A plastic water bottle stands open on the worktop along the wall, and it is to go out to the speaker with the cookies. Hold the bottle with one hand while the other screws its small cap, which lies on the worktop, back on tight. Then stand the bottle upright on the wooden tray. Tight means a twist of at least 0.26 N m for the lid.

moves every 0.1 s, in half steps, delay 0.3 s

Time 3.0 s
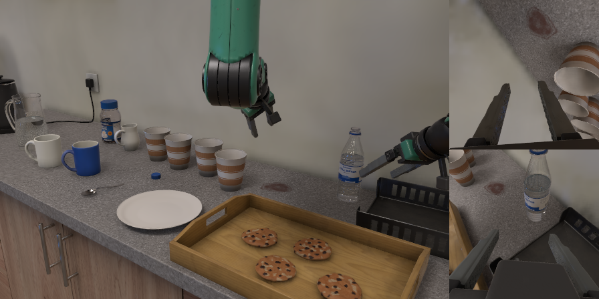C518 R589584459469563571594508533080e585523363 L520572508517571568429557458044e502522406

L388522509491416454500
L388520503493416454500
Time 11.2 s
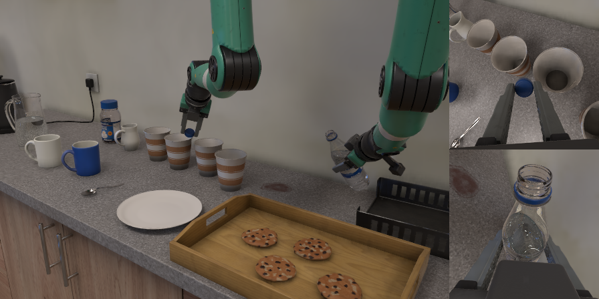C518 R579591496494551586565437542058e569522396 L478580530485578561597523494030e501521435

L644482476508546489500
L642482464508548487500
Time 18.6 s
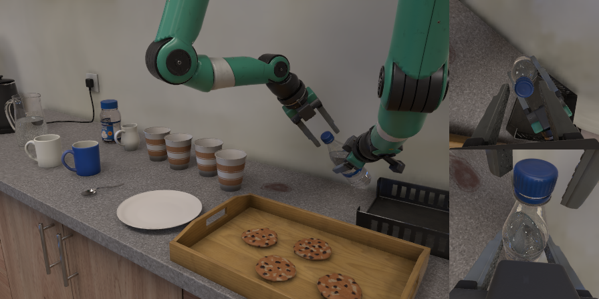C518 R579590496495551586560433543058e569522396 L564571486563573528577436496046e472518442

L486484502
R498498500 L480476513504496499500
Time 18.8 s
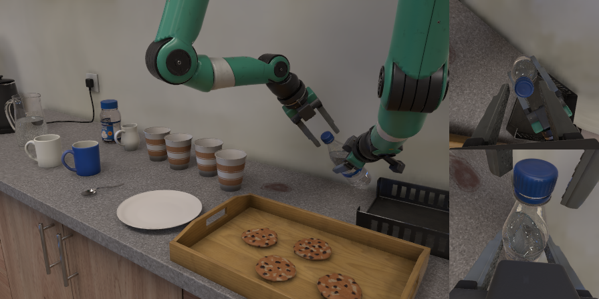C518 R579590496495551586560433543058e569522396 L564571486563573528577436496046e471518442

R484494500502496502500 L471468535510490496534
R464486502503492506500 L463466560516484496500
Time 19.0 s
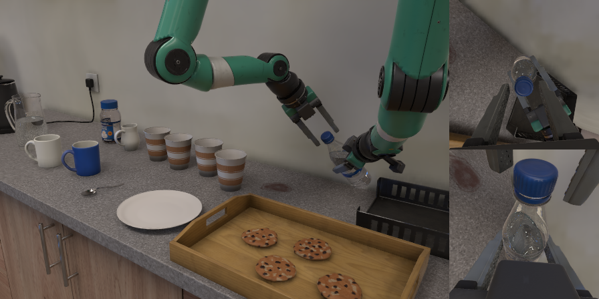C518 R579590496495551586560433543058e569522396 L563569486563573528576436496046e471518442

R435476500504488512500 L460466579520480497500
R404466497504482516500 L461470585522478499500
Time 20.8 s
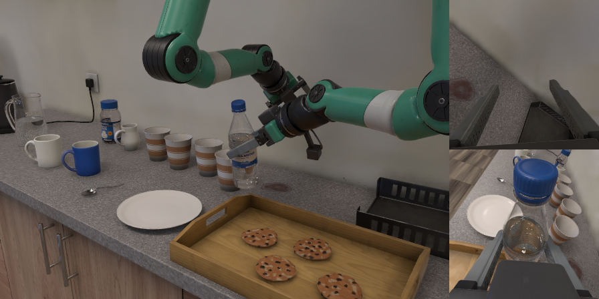C518 R502569450436555554554482582058e574521366 L552561505558564551575434498080e473516432

R475552417483488509500
R486562448489492506500
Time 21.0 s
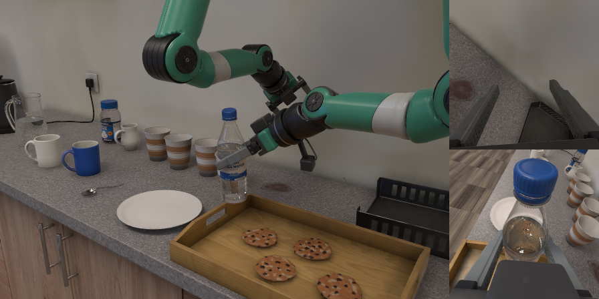C518 R496572438431556546550491586058e578521366 L552561505558564551575434498080e473516432

R494566473
R498562490
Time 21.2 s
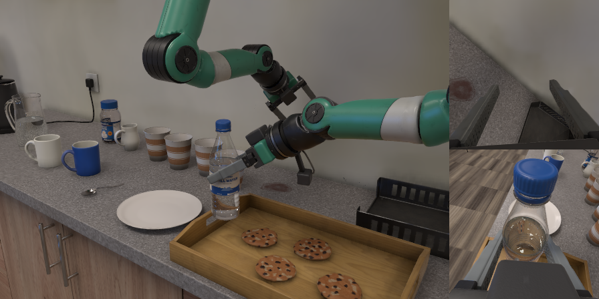C518 R493577430428556540547497588058e580520366 L552561505558564551575434498080e473516432

R502552498
R504540499500500498500
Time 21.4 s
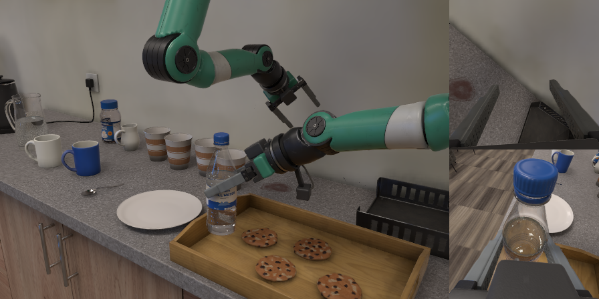C518 R493583426426556538545500589058e580521368 L552561505558564551575434498080e473516432

R502528502
R502518502
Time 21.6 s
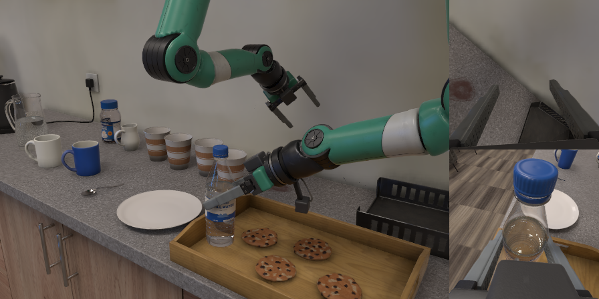C518 R492588426426556537545500589058e578521369 L552561505558564551575434498080e473516432

R502508502
hold
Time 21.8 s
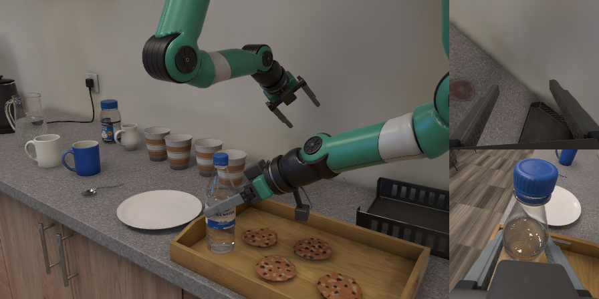C518 R493591426427557537545500589058e577522370 L552561505558564551575434498080e473516432

hold
hold
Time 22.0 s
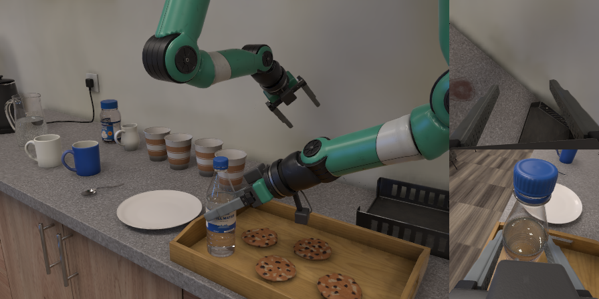C518 R493592426427557537545500589058e576522371 L552561505558564551575434498080e473516432

R500502500500500500522
hold
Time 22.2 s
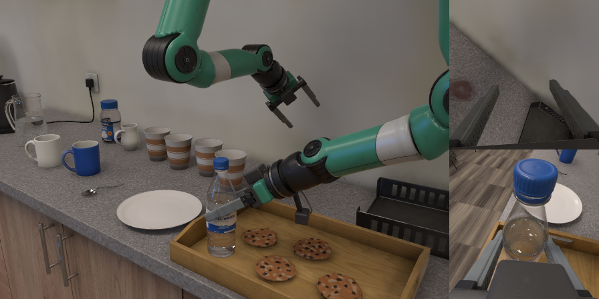C518 R493592426427557537545500589058e576522371 L552561505558564551575434498080e473516432

hold
hold
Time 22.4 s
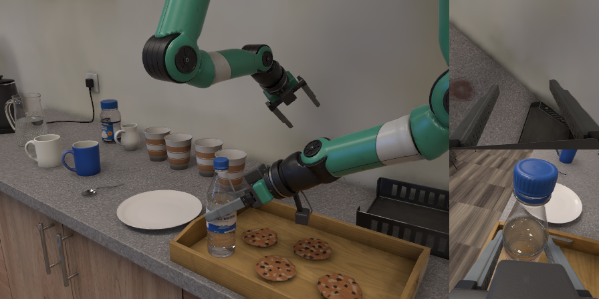C518 R493592426427557537545500589060e576522371 L552561505558564551575434498080e473516432

R502500500
R506496497
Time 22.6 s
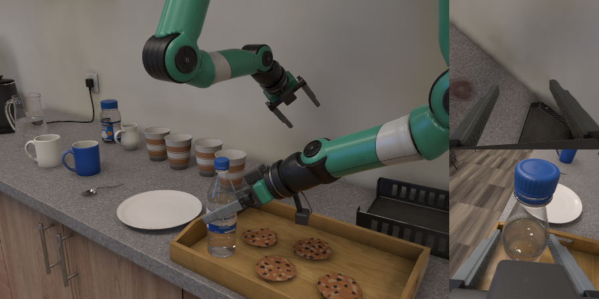C518 R493592426427557537545500589080e576522371 L552561505558564551575434498080e473516432

R515490492
R530478485
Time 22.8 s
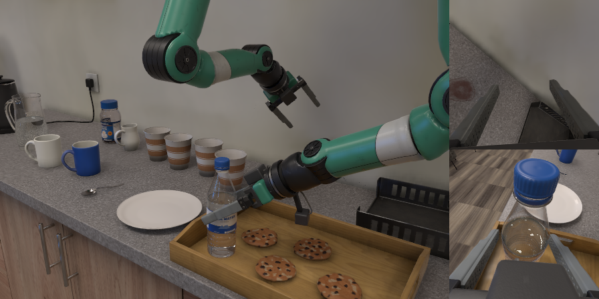C518 R493592426427557537545500589080e576522371 L552561505558564551575434498080e473516432

R543468479
R558458473
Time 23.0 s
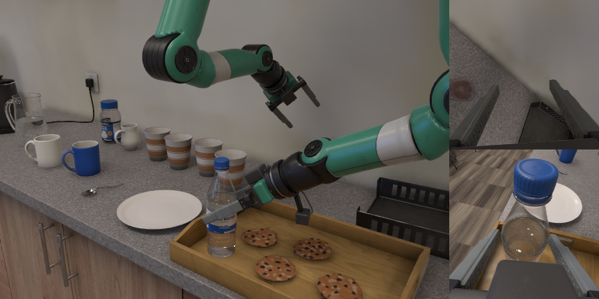C518 R494592426427557537545500589080e577522370 L552561505558564551575434498080e473516432

R566450467498502500500
R562442468
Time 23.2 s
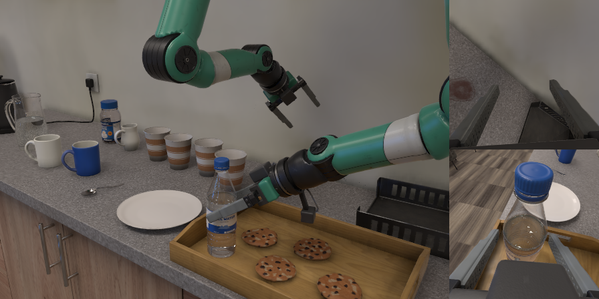C518 R497589424427557537545500589080e580520366 L552561505558564551575434498080e473516432

R550438470500500500500
R533442481 L498500502
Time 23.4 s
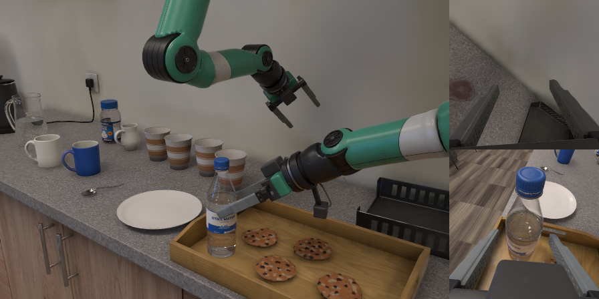C518 R503585421427557537545500589080e583518359 L552561505558564550575434497080e473516432

R520454487
R509472495
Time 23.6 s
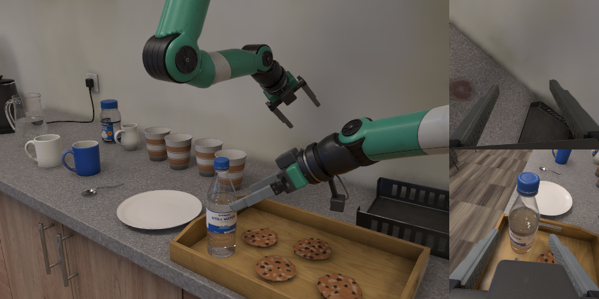C518 R509579419427558537546500589080e584515351 L553561505558564550575434498080e473516432

hold
hold
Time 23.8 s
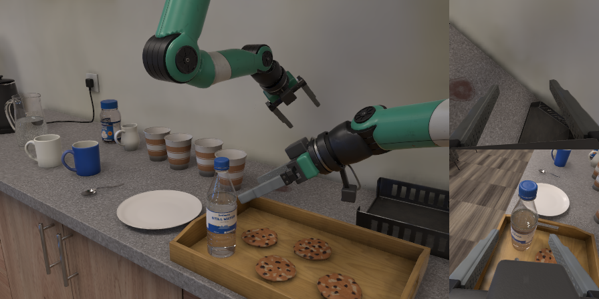C518 R511575417427558537546500589080e583512347 L552561505558564551575434498080e473516432

hold
hold
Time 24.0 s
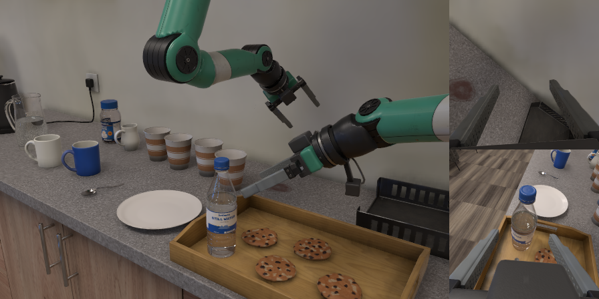C518 R511573417427558537545500589080e583512345 L552561505558564551575434498080e473516432

hold
hold
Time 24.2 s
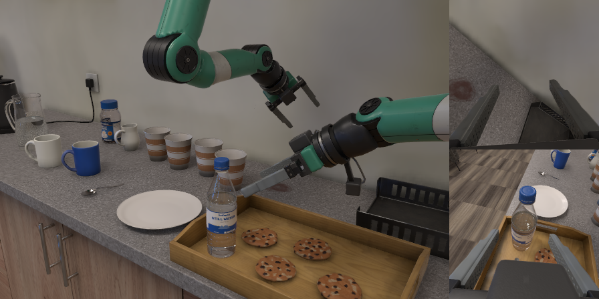C518 R511573417427557537545500589080e583512345 L552561505558564551575434498080e473516432

hold
hold
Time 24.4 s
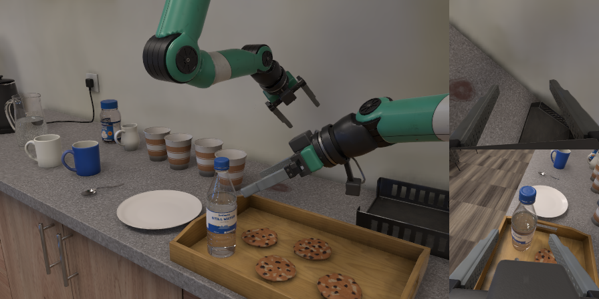C518 R511573417427557537545500589080e583512345 L552561505558564551575434498080e473516432

hold
hold
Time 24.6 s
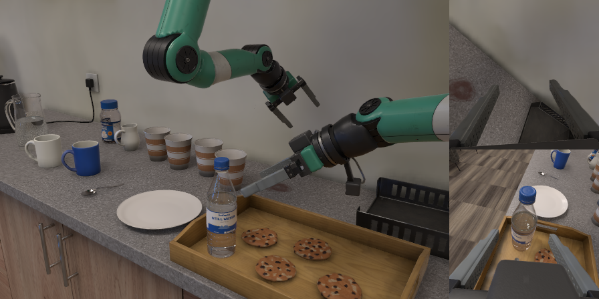C518 R511573417427557537545500589080e583512345 L552561505558564551575434498080e473516432

hold
hold
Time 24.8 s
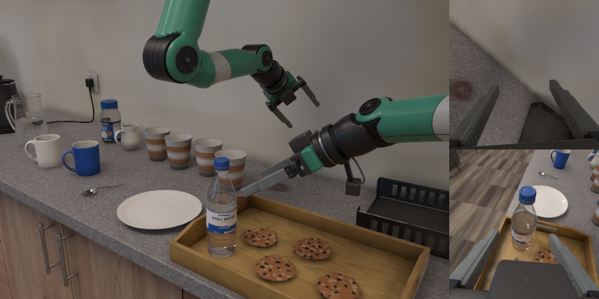C518 R511573417427557537545500589080e583512345 L552561505558564551575434498080e473516432

done
